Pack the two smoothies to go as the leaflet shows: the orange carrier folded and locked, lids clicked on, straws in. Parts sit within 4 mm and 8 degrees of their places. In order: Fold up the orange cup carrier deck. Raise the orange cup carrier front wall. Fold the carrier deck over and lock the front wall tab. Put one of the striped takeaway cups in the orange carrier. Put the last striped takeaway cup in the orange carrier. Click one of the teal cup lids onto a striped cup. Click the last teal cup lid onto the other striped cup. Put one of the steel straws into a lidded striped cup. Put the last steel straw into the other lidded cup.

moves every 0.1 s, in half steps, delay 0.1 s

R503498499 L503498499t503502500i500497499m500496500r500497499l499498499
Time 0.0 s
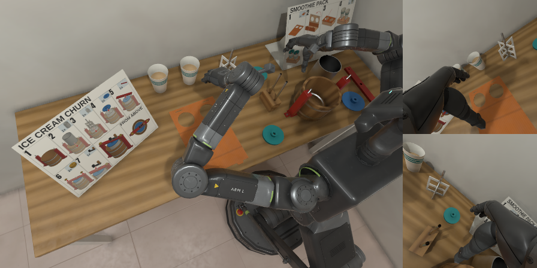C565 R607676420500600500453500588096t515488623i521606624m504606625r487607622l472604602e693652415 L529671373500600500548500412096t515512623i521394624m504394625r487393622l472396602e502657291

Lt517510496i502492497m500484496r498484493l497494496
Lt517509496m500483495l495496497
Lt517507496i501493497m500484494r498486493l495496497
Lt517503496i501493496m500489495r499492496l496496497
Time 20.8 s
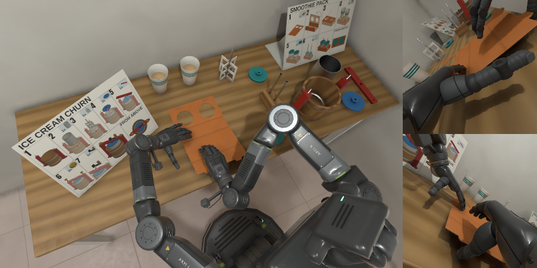C565 R520728325480587546465450579091t514494624i521600625m504600625r488601622l473599605e576662341 L487741347518598513420522444096t623489537i524374613m505364617r486375614l462377585e479695257

L489470491497504501500i500499499m500504502r499498497
Rt503500500 L494462478m499497496r499497497
Rt503500500 L508472454499502502500i501496497m499495496r500498499
L524488428r500499500
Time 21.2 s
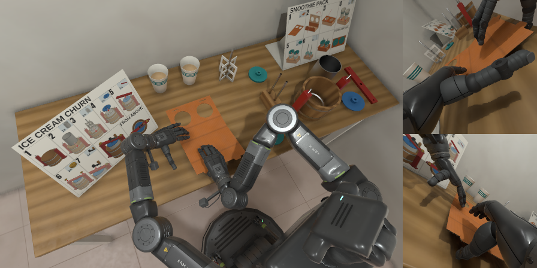C565 R519728325480587546465450579091t515494624i521600625m504600625r488601622l473599605e576662341 L486736343517598511419521446096t623489537i523376615m504365617r485373612l462377585e475694253

L529502419m500499499e460516410
Rt503499500 L527504429e471510423
L520512456
L510522480
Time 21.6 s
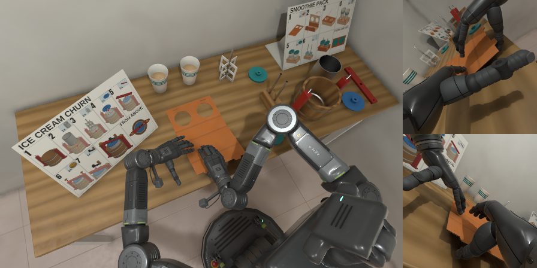C565 R519728325480587546465450579091t516494624i521600625m504600625r488601622l472599605e576662341 L491737328516598512418520446096t623489537i524374613m504364616r485373612l462377585e469697236

L505526493
Rt501498500 L503526497i501494495
R500494504498500499500 L503526499i502494495
R497488512e512504512 L502526501i503494496m500501502
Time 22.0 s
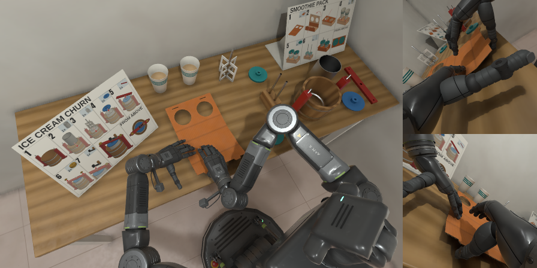C565 R519728325480587545465451580093t516493624i521600625m504600625r488601622l472599605e576661341 L491741328518598513419522446096t623489537i523369610m504361614r485372612l462377585e470699235

R495482517497500501500t500499500e517502516 L504522500i503495495m500504504
R493478521496500500500t500502501e518492514 L504516500i502498498m500508507r500502502
R492474525494500498500t500504501 Li499504504m501512509r501506504
R490474528491502496500t501506502 Li498507506m502516510r502509506
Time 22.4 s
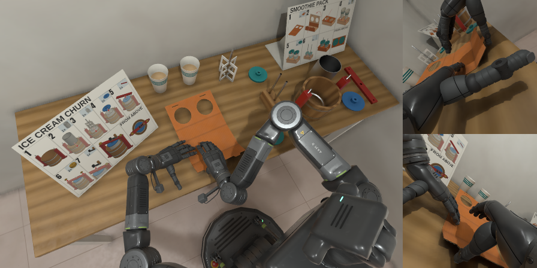C565 R518724329481588543464453581096t515487623i521600625m504600625r488601622l472599605e580660344 L491743328519597514419523446096t623489537i526366607m503359614r484370611l462377585e470700235

R486478533489502495500t501508502 Lm503514509r503511506
R485482541487500495500t500507502 Lm504512507r504511506
R484488543485500494500t500508502 Li499502502m505511506
R484496543485500494500t500507502 Li498503502m505509505r504508505
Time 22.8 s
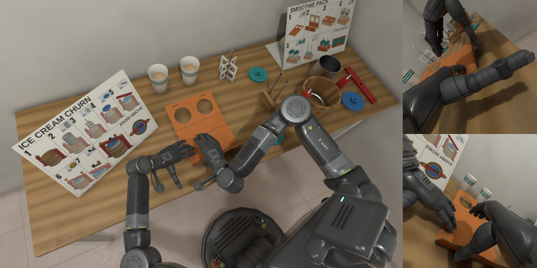C565 R515721336485593534463463585093t516493624i521600625m504600625r488601622l472599605e586657348 L492742328519597514419524446096t623489537i524371612m504363616r486374613l462377585e470700235

R483500541487500495500 Li498503503m505508504r503507504
R486502540487500495500t499504501 Li498503503m504508504r502506503
R491482527489500495500 Lm502507504r501505503
R498452510493500497500t498505501 Li498504502m501508504r501504502
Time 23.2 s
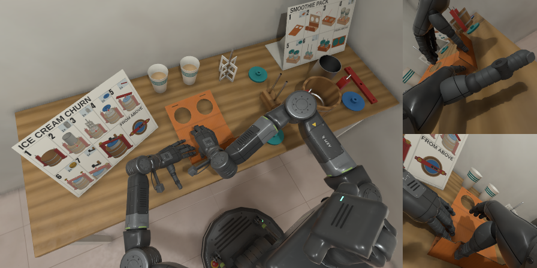C565 R512719344490596524461474588092t516493625i521600625m504600625r488601622l472599605e590657350 L492743329519597514420524446096t623489537i524372612m505363615r486373613l462377585e470701235

R503440499496500498500 Lm500509505r500503502
R503448497496500498500t499504500 Lm500510506r499503502
R501468498t500501500 Li499504503m500511507
R501486498t500497499 Li500506505r500503502
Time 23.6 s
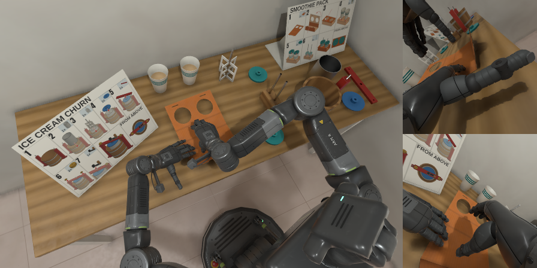C565 R512710343491597522461476589087t515498625i521600625m504600625r488601622l472599605e592651350 L492743328519597514419524446096t623489537i523372612m503363615r484373613l462377585e470700235

Rt500496499 Li502506505m501510508r501502501
Rt501496499 Li503506504m502510507r502502501
R502498501t501500500i500498500m500498500r500499500l500498501 Lm503511507r503502501
R498500516496500498500t500507500i500492500m500492500r500494500l500493503 Li503502501m503511506
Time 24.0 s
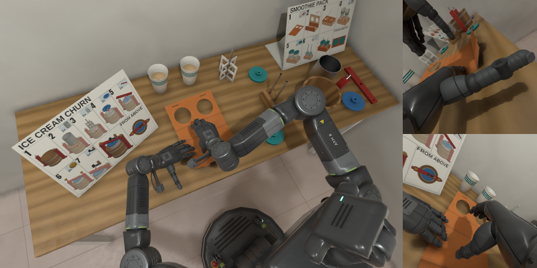C565 R512710343491597522461476589091t515494624i521599625m504600625r488601622l472599605e592651350 L492742328520597514419524446096t623489537i524374613m504363616r485373613l462377585e470701235

R493502538493498497500t500512500i500487500m500488500r500489500l500491504 Li504495496m503509505r502501501
R488506566487498495500t500511500i500495500m500489500r500489500l500495502 Li503494496m503508504r501500500
R483510588482498492500t500507500i500496500m500498500r500492500l500498501 Li502494496m502507504r499499500
R480510604478498491500t500500499m499499500r500500499 Li500494495m501508504r498500501
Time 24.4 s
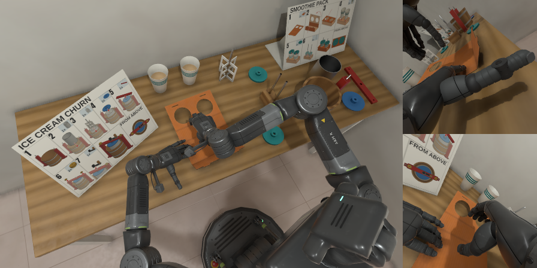C565 R509712356495599513459486590068t515506625i521590625m505588625r488589622l473590609e596654353 L491743328519597514420524446096t623489537i527369610m505361614r486371611l462377585e470701235

R479510608478496491500t500505500i500496500m500498500r500498500l500499500 Li498500500m501510506r497502502
R478510610480496492500t501517499i500491500m500493500 Li498503502m501513507r496505503
R479512608480496492500t500500501i500499500m500499500 Li498505504m501515509r496504502
R481510594482496492500t500495500m500501500
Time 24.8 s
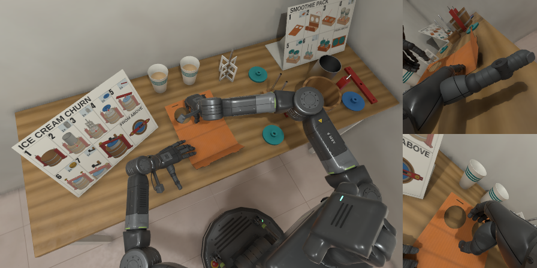C565 R504714379502600496457504590053t516516624i521583625m504585625r488587622l473589609e594660353 L492743328519597514419524446096t623489537i524370610m503362614r484372612l462377585e470701235

R485508574485498494500 Li499504503m502513508r499504501
R485506563489498495500 Li499505504m503512508r500504501
R487508553491498496500 Li499506504m504512508r501504501
R492514534493500497500 Li499507505m505512508r502503502
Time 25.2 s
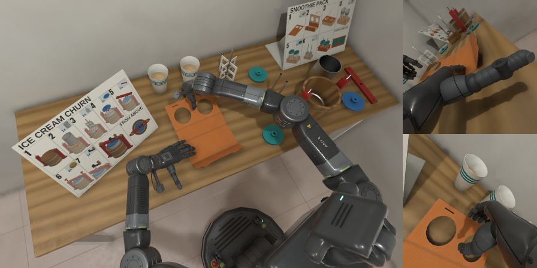C565 R501716393507599486455516588065t515507624i521586625m504587625r488587622l473589609e582665347 L492743328519597514419524446096t623489537i524372612m503363615r484373612l462377585e470701235

R497518518496500498500 Li499506504m505513508r503503503
R498518514498500499500 Li499504503m505513508r503505505
R499518513496500498500e435522438 Li498498499m505513507
R502522505e451520456 Li498494495m504511506r502504503
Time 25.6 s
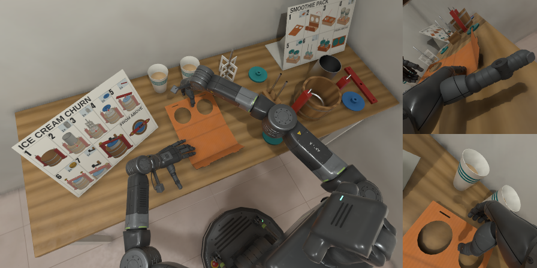C565 R501721397508598482456520587065t515507624i521586625m504587625r488587622l473589609e572669338 L492742329520597514419524446096t623489537i524373613m505364617r486374614l462377585e470700235

R506528492e510514513 Lm504509505r500502502
R511530489501500498500e541510543 Li499494495m502508504r499501501
R516516483e546502545 Li501497498m501508504r497501500
R517502475e548494542 Li501501501m500509505r496498497
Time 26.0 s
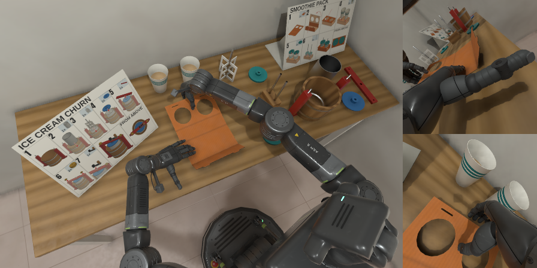C565 R502727394510598482456521587065t515507624i521586625m504587625r488587622l473589609e578671344 L491743328519597514420524446096t623489537i522368609m505362614r486371612l462377585e470701235

R514476476501500503500 Li501504503m499511507r495497496
R514468478501500503500 Li501504503m499514508r495499498
R513460479502500501500 Li501504503m499515509r498502501
R513456479504500502500l500499500 Li502506504r502503503
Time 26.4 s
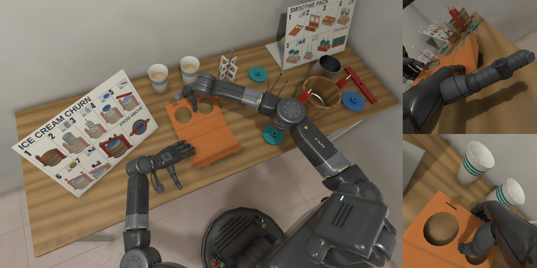C565 R504720390509598484456518588065t515507624i521588625m504587625r488587622l473590609e586666350 L492743328519597514419524446096t623489537i523370611m503362614r481370610l462377585e470700235

R514454476l500499501 Li502508505m500513508r504502503
R516452472l500498501 Li503509505m501513508
R516448466 Li503508505m502512508r504502502
R521446461i500498500l500499500 Li502507505r505503502
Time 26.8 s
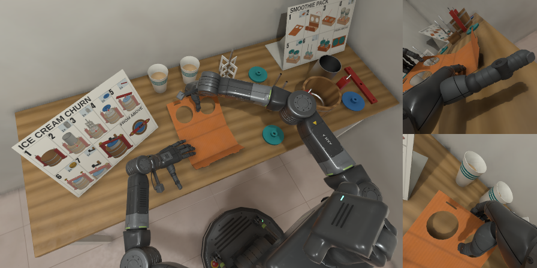C565 R507710385508599485456517588065t515507624i521588625m504587625r488587622l472589609e592660352 L492742328520597514419524446096t623489537i525373613m504364616r485372612l462377585e470700235

R524446454 Lm501511507r504504501
R529450447 Li499506505r502502500
R532458440502500501500 Li498504503m499510506r499501499
R534466434l500498501 Li497502502m498510506r496500499
